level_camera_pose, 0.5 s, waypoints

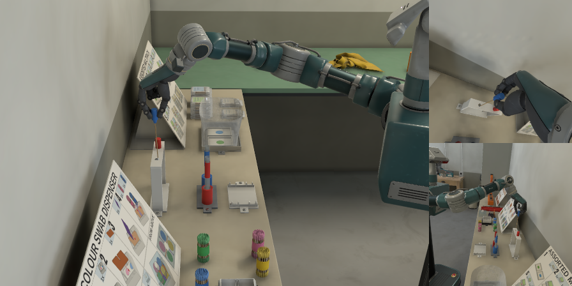R -150 564 1247, -1 100 0, -98 -1 18, 8, tips 15 35 124, 24 58 126, 5 58 124, -10 41 58, -21 41 53. Base. Camera 854, 1 46 89, 100 -1 0
R462641562499600500402499518008t500500500i500500500m500500500r500500500l500500500 B500500500

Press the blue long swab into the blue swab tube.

R476629568500600501401500517000t502517494i498490497m501493497r499502498l500500499
